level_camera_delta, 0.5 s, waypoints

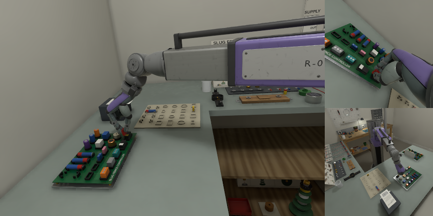R -167 308 600, 9 100 -1, -98 9 15, 3, tips 16 39 122, 23 59 122, 6 56 123, -8 28 65, -17 31 57. Base. Camera 376, -4 38 93, 99 10 0

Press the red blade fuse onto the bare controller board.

R439497376501498510497t502515493i499496499m499491495r500500497l500500501 B500500500
